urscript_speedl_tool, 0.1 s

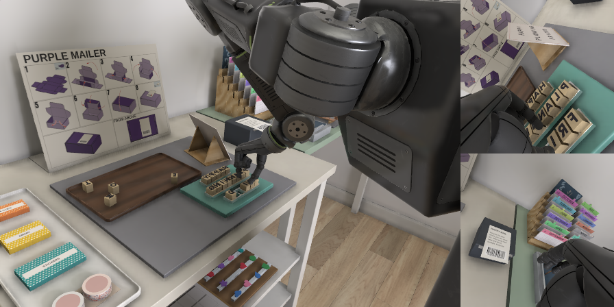R 253 225 964, 0 100 0, -37 0 93, 81, tips 13 -10 103, 18 89 104, 3 90 105, -11 90 102, -24 88 86. L 74 412 736, -16 98 -14, 77 3 -64, 13, tips 12 -21 104, 13 -57 106, 6 -37 56, -8 -34 50, -19 -34 45. Base. Camera 1275, 4 43 90, 100 -9 0

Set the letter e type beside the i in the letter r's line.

speedl(in_tool([0.000, 0.000, 0.000, 0.00, 0.00, 0.00]), a=5) # right
rq_move(0) # right
set_thumb([0.000, 0.000, 0.000]) # right
set_index([0.000, 0.000, 0.000]) # right
set_middle([0.000, 0.000, 0.000]) # right
set_ring([0.000, 0.000, 0.000]) # right
set_little([0.000, 0.000, 0.000]) # right
speedl(in_tool([-0.120, -0.168, -0.002, -0.13, 0.22, 0.87]), a=5) # left
rq_move(210) # left
set_thumb([0.000, 0.000, 0.000]) # left
set_index([0.000, 0.000, 0.000]) # left
set_middle([0.000, -0.002, 0.021]) # left
set_ring([0.000, 0.000, 0.000]) # left
set_little([-0.001, 0.006, -0.014]) # left
set_base([0.000, 0.000, 0.00])
